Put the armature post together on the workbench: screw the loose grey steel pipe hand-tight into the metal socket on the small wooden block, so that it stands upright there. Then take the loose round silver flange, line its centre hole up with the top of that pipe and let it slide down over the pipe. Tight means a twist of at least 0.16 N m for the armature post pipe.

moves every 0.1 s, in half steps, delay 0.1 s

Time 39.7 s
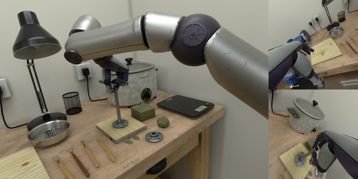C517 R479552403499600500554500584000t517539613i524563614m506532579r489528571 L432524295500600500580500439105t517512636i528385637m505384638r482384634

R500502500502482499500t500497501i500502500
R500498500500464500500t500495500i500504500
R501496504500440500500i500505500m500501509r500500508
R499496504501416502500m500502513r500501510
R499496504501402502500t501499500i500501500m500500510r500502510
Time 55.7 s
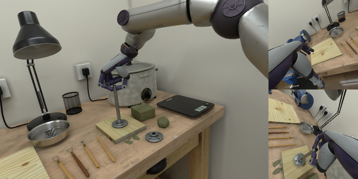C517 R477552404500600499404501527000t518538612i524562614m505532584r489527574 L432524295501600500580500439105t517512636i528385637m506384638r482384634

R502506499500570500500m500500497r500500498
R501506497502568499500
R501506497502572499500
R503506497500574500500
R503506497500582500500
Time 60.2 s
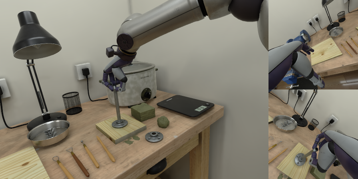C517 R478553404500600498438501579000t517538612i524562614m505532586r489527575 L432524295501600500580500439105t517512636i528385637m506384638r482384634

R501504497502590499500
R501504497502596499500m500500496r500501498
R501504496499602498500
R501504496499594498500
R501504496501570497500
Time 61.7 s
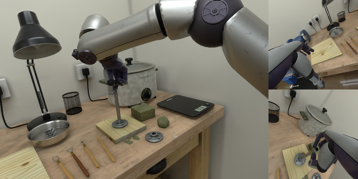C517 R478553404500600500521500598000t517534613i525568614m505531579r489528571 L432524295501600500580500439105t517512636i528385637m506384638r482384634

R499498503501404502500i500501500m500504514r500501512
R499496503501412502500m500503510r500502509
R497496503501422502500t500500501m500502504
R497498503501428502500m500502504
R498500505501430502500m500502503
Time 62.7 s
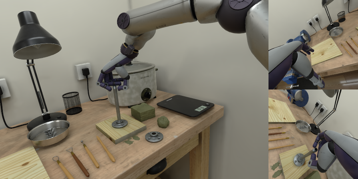C517 R477552405500600500403500523004t517532613i525570614m506537598r489530587 L432524295500600500580500439105t517512636i528385637m505384638r482384634

R499502498498456501500i500495500
R501502497499474498500t500499500i500495500
R502502499499486498500t500497500i500495500
Ri500495500
Rt500500499i500499499
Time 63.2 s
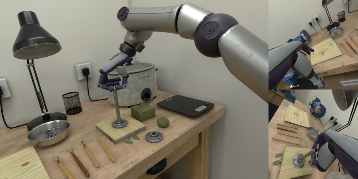C517 R477552404499600500401499485000t517535613i524563615m506537598r489530588 L432524295500600500580500439105t517512636i528385637m506384638r482384634

Rt500503499i500498498m500499499r500500499
Rt501506498i500497497m500498495r500499495
Rt501504499
Rt500501499i500498498m500498495r500499495
R499502498500502500500m500498495r500499495
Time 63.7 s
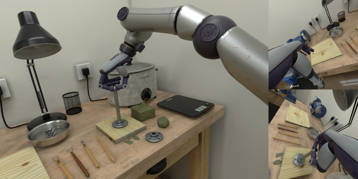C517 R477552404500600500401500485000t518537613i524562614m505535594r489529583 L432524295500600500580500439105t517512636i528385637m506384638r482384634

R499502498500506500500m500498495r500499495
R500502500499520498500i500498499m500498495r500499495
R501502502500536500500m500499495r500499495
R503502501500552500500i500497499m500499495r500500496
R503502501500568500500t501502499m500499495r500500496
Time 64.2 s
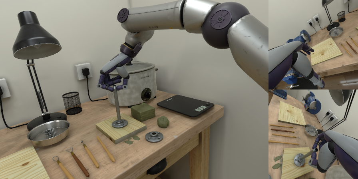C517 R477553404500600499400500506000t517536612i524562613m506532586r489528576 L432524295501600500580500439105t517512636i528385637m506384638r482384634

R504502501500574500500t501503499i500496498m500499496r500500496
R504502499500572500500m500500496
R501502497500572500500t500503499i499495497m500500497r500500498
R501502497502570499500t500503498i499494496m500501497
R501504497502572499500r500500499
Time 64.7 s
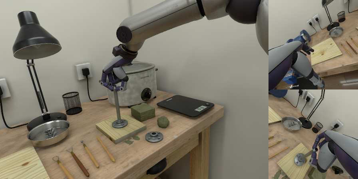C517 R478553404500600498426501567000t517538612i524562614m506532580r489528571 L432524295501600500580500439105t517512636i528385637m506384638r482384634

R501504497500574500500m500500499
R501504497500582500500
R501504497502592499500
R501504497501600497500
R501504497499602498500
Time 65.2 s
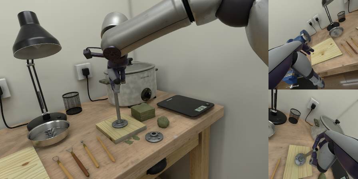C517 R478552404499600499494501600000t517538612i524562614m506532579r489528571 L432524295500600500580500439105t517512636i528385637m505384638r482384634

R501504496499588498500
R501504496501564497500
R501504497501540496500t501501500i500497499
R501506497499524496500t499500500i500499500
Rt500499500i500501500
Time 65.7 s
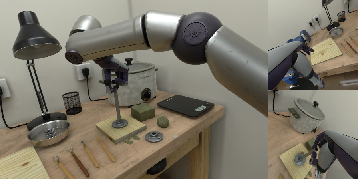C517 R478552403499600500554500584000t517538613i524563614m505532579r489528571 L432524295500600500580500439105t517512636i528385637m506384638r482384634

R502504499499500498500t500498501i500502500
R502502499499486498500t500497501i500502499
R500500500500468500500t500496500i500503500
R501496502500444500500t500496500i500504500
R499496504500420500500t500498499
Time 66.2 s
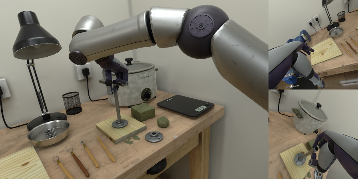C517 R479553403500600500540500592000t517534613i524566614m505532579r489528571 L432524295501600500580500439105t517512636i528385637m505384638r482384634

R499496504501406502500m500501506r500500505
R499496504501400502500i500501500m500502510r500501510
R499496503501404502500m500502510r500501510
R499496503501412502500m500503510r500502510
R498498505501420504500m500503509r500502508
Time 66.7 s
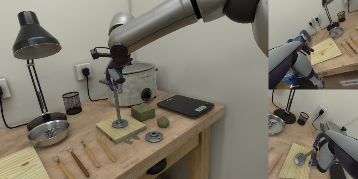C517 R478552404501600500455501589002t517533612i525569614m505534589r489529580 L432524295501600500580500439105t517512636i528385637m505384638r482384634

R498498505499426503500m500502508
R499498504500428500500r500501503
R497500503500430500500
R496500501498428501500r500500501
R496498499499422503500
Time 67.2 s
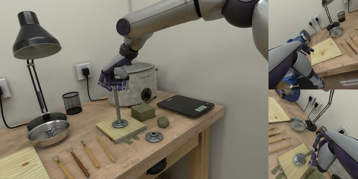C517 R478552405501600500408501540003t517533612i525569614m506536598r489531587 L432524295500600500580500439105t517512636i528385637m506384638r482384634

R495498498499426503500t500505500i499495500r500500501
R496500499498442501500
R499502498498462501500i499495500
R499502498500478500500t500497500i499495500
Rt500497500i499495500
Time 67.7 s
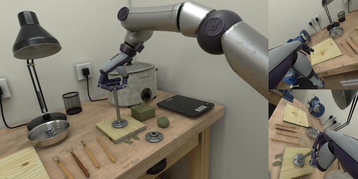C517 R477552404500600500401500488000t517537613i524564614m506536598r489531588 L432524295500600500580500439105t517512636i528385637m505384638r482384634

R500502500497502499500t500498500i500500499
R503502501497516499500t501502499i500499498m500500499r500500498
R503504501500532500500t501504499m500498495r500498495
R503500501500548500500
R504500501500566500500i500498499m500498495r500499495
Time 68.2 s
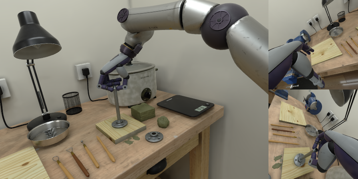C517 R477553404500600500400500503000t517536612i524562613m505535595r489530585 L432524295501600500580500439105t517512636i528385637m505384638r482384634

R504502501500576500500t500502499i500496498m500498495r500499495
R504502499500574500500t500502499m500498495r500499495
R502500499500570500500t500503498i499495497m500498495r500499495
R501500497502568499500m500499495r500499495
R501502497502570499500m500499495r500499495
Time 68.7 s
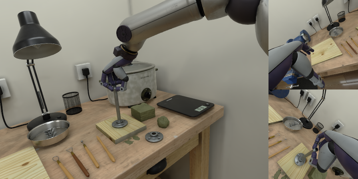C517 R478553404500600498425501566000t517538612i524562613m506532588r489528578 L432524295501600500580500439105t517512636i528385637m505384638r482384634

R501502497501572502500m500499495r500500495
R501502497500578500500m500499495r500500496
R501502497499590498500
R501502497501598497500m500501497r500500498
R501502497501600497500
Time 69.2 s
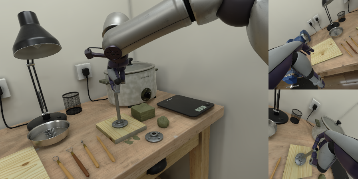C517 R478553404499600499491501600000t517538612i524563613m505531581r489527571 L432524295500600500580500439105t517512636i528385637m505384638r482384634

R502502495501592497500
R502504495499570498500
R501504496499544498500t501501499i500496498
R499502498499524498500t500501500i500499500
R499502498499510498500t500499500i500501500
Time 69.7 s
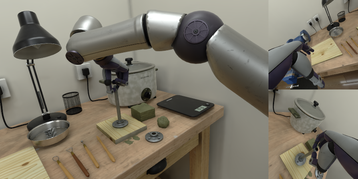C517 R479553403499600500553500585000t517538612i524563613m505532579r489528570 L432524295500600500580500439105t517512636i528385637m506384638r482384634

R501504497499500498500t500498500i500502500
R500502500499490498500t500497500i500502499
R501498502499472498500t500496500i500502500
R501498502500450500500t500496500i500504500
R501496502501424502500i500503500
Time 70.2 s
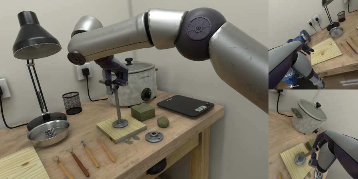C517 R479553403500600500542500591000t517535612i524566613m506532579r489528570 L432524295501600500580500439105t517512636i528385637m506384638r482384634

R499496503501408502500m500501508r500501508
R499496504501400502500i500501500m500502513r500501510
R499498504501400502500m500502513r500502512
R499496503501410502500i500501501m500503510r500502510
R497496503501420502500m500501504r500502507
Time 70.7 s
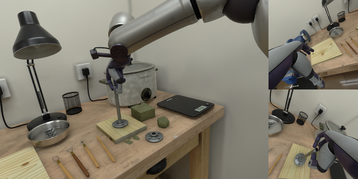C517 R478552404501600500458501591002t517533612i525569614m506534592r489529582 L432524295501600500580500439105t517512636i528385637m505384638r482384634

R497498503501424502500m500502505
R497500503501430502500m500502505
R499500503500432500500m500502505
R498502501500428500500m500502503
R496500499500422500500m500501500
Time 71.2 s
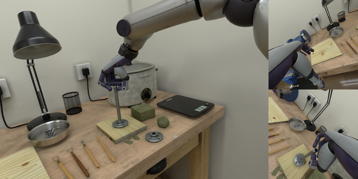C517 R478552404501600500409501542004t517533612i525570614m505536599r489531587 L432524295500600500580500439105t517512636i528385637m505384638r482384634

R496500499500426500500m500500499r500500501
R497500499498440501500
R499500498498456501500t500500501
R501502497499474498500
R502502499499488498500
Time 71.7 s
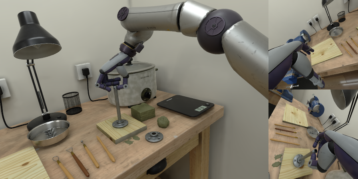C517 R477552404499600500401499489004t517532613i525570614m505537598r489531588 L432524295500600500580500439105t517512636i528385637m505384638r482384634

hold
hold
hold
R500506500
R500514500
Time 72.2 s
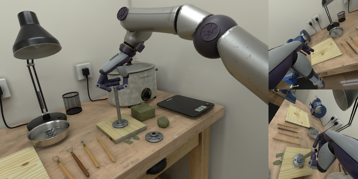C517 R477552404500600500401500485004t517532613i525570614m506537598r489531588 L432524295500600500580500439105t517512636i528385637m505384638r482384634

R500526500
R500536500
R501542497
R501542497
R500530500m500500501
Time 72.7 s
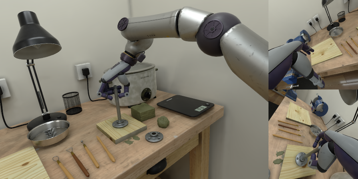C517 R477561404500600500401500485004t517532613i525570614m505536598r489531588 L432524295501600500580500439105t517512636i528385637m505384638r482384634

R500518500
hold
R500502500
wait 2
R500502500
R500506500
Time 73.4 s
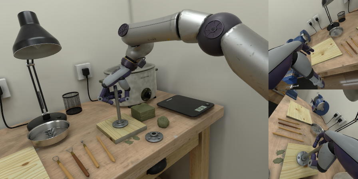C517 R477565404500600500401500485004t517533613i525570614m506536599r489531588 L432524295500600500580500439105t517512636i528385637m505384638r482384634

R500508500
R500506500
R500506500
R500508500
R499508498
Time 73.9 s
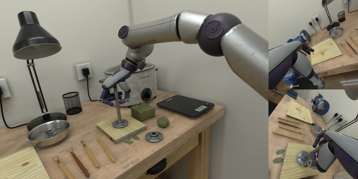C517 R477567404500600500401500485004t517533613i525570614m506536599r489531588 L432524295500600500580500439105t517512636i528385637m506384638r482384634

R499506498
R500506500
R500508500
R500500500
hold
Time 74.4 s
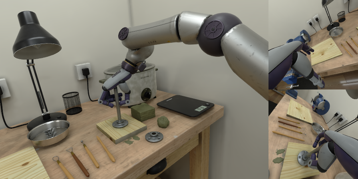C517 R477568404500600500401500485004t517532613i525570614m506536599r489531588 L432524295500600500580500439105t517512636i528385637m505384638r482384634

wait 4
Ri500499500
R500506500t500505500i500495500
R500510500
R500512500t500500499i499495500
R500518500t500499499i499495500
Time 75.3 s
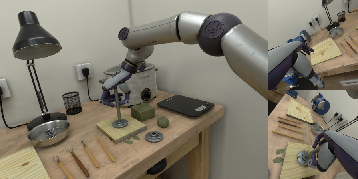C517 R477568404500600500401500485000t517534614i524566614m505536599r489531588 L432524295500600500580500439105t517512636i528385637m505384638r482384634

R500522500i499495500
R502524499i499495500
Ri499495500
Ri500500499
Rt501506498i500496496m500499498r500499498
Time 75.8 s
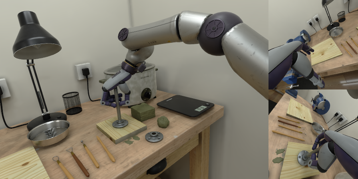C517 R477568404500600501401500486000t517533613i524558615m505536598r489531588 L432524295500600500580500439105t517512636i528385637m506384638r482384634

Rt501511496i499491492m500498495r500498495
Rt502515493i499488490m500498495
Rm500498495r500499495
R498524501496502501500m500498495r500499495
R498524501497516503500m500498495r500499495
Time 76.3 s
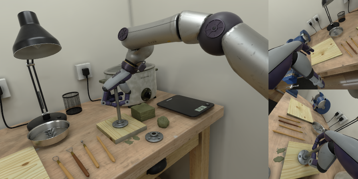C517 R477568404502600501401502486000t517536613i524559614m505535595r489529582 L432524295500600500580500439105t517512636i528385637m506384638r482384634

R498524501497530503500m500498495r500499495
R498524501497536503500i499487490m500498495r500499495
R498524501498538505500m500498495r500499495
R500524500498536505500m500498495r500500495
R500524500499536504500
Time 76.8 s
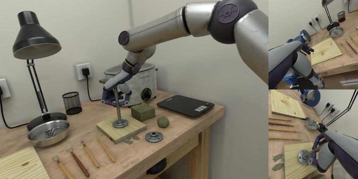C517 R478568404502600500401502515000t517537614i524559614m506534591r489527574 L432524295500600500580500439105t517512636i528385637m505384638r482384634

R500526500499538504500m500499495r500501497
R499526498498538505500
R501524497498538505500
R501524497499536504500m500499495
R501526497499536504500
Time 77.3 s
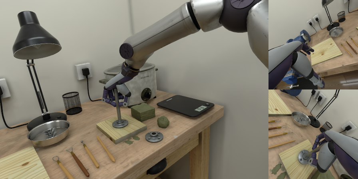C517 R478568404502600499413502549000t517537614i524559614m506534589r489528570 L432524295500600500580500439105t517512636i528385637m505384638r482384634

R501526497499538504500
R501524497501538504500m500499495
R501524497501538504500
R501526497501538504500
R502526499501538504500
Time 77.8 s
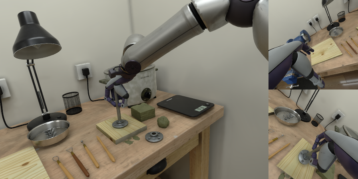C517 R478568404501600498435502576000t516538614i524560614m505534587r489528570 L432524295500600500580500439105t517512636i528385637m506384638r482384634

R502526499503540503500
R504526499503540503500
R504526499503540501500
R504526499504540501500m500499495
R502526499505530502500
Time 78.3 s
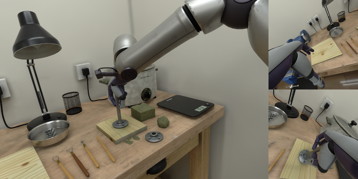C517 R478568403501600497465503594000t514538613i524560614m506535587r489528570 L432524295500600500580500439105t517512636i528385637m506384638r482384634

R502526499504520501500
R502526499504516501500
R504526499504514501500
R500500500500500500500
hold
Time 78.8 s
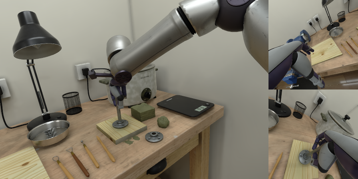C517 R478568403501600497479503598000t513538614i524560614m506536586r489528570 L432524295500600500580500439105t517512636i528385637m506384638r482384634

hold
hold
hold
R499502503503502501500
R501508502503510501500
R500514500503520501500
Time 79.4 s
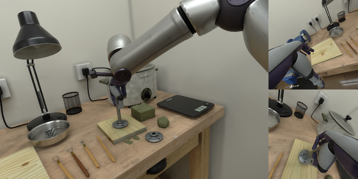C517 R478568403500600497477503597000t514538614i524560615m506535586r489528570 L432524295500600500580500439105t517512636i528385637m505384638r482384634

R500518500502524499500
R500520500502524499500
R500522500502524499500
R502522499502524499500
R502522499501516497500
